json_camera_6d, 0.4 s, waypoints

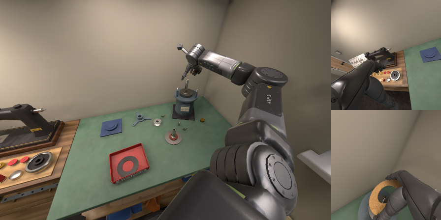R 150 -233 768, -25 51 82, 64 -54 54, 96, tips 15 -18 119, 21 101 126, 4 101 125, -12 97 122, -28 107 100. L -479 45 299, -1 76 65, 69 47 -54, 96, tips 15 12 123, 21 -106 124, 4 -106 125, -13 -107 122, -28 -104 102. Base. Head -44 40. Camera 651, 1 -76 -65
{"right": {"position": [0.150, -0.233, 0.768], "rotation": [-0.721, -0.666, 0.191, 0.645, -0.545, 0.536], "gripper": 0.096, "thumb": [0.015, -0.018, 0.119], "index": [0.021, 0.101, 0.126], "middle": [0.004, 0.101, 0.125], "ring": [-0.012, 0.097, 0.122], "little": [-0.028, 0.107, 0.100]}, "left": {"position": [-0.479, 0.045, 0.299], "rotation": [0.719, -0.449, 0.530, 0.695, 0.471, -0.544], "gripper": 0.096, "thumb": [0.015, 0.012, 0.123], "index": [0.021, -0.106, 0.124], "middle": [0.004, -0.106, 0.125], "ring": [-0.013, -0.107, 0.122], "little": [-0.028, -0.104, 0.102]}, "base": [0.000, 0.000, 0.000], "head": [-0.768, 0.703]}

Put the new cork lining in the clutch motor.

{"right": {"position": [0.147, -0.183, 0.813], "rotation": [-0.716, -0.679, 0.164, 0.643, -0.549, 0.534], "gripper": 0.089, "thumb": [0.015, -0.015, 0.120], "index": [0.021, 0.102, 0.125], "middle": [0.004, 0.098, 0.126], "ring": [-0.012, 0.098, 0.122], "little": [-0.028, 0.107, 0.100]}, "left": {"position": [-0.479, 0.045, 0.299], "rotation": [0.719, -0.449, 0.530, 0.694, 0.472, -0.543], "gripper": 0.096, "thumb": [0.015, 0.012, 0.123], "index": [0.021, -0.106, 0.124], "middle": [0.004, -0.106, 0.125], "ring": [-0.013, -0.107, 0.122], "little": [-0.028, -0.104, 0.102]}, "base": [0.000, 0.000, 0.000], "head": [-0.767, 0.703]}
